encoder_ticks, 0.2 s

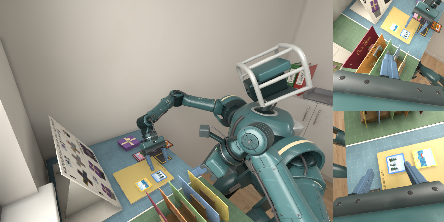R joints 98 28 -101 80 -46 71 -74, 478 -29 56, -28 53 -80, 89 45 -1, 76. L joints 75 59 -28 120 -81 101 14, 408 225 245, 42 -41 -81, -70 -71 -1, 0. Torso joints 247. Base. Camera 576 591 624, -18 -89 -42, -98 18 3
3160,2366,894,2955,1519,2859,1204,76,2902,2716,1727,3409,1121,3201,2211,0,247,0,0,2048

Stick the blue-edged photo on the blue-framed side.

3155,2316,897,2905,1522,2856,1207,76,2901,2716,1728,3410,1121,3200,2211,0,247,0,0,2048
